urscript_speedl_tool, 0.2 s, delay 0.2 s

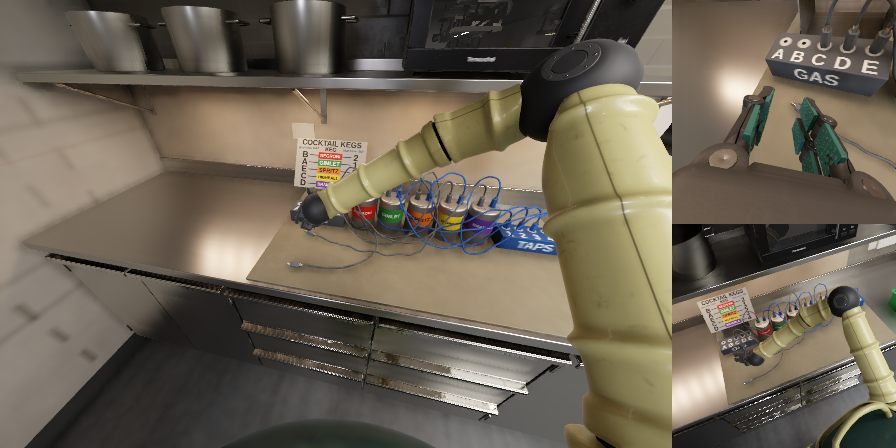R -111 471 666, -28 65 71, 91 41 -2, 36. Base. Camera 603, 0 60 80, 100 0 0

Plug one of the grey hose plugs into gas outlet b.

speedl(in_tool([-0.052, 0.004, -0.032, -0.40, -0.29, 0.50]), a=5)
rq_move(173)
set_base([0.000, 0.000, 0.00])
